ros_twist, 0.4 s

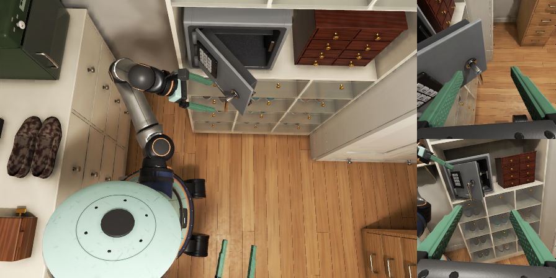R 324 -70 1075, 16 98 -7, 95 -18 -26, 80. L 225 374 1142, 77 7 -64, 10 -99 1, 80. Camera 232 30 1937, -1 25 -97, 100 3 0

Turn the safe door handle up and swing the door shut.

right_twist: {linear: {x: 0.000, y: 0.000, z: -0.092}, angular: {x: 0.00, y: 0.00, z: 0.00}}
right_gripper: {position: 0.080}
left_twist: {linear: {x: 0.000, y: 0.000, z: -0.093}, angular: {x: 0.00, y: 0.00, z: 0.00}}
left_gripper: {position: 0.080}
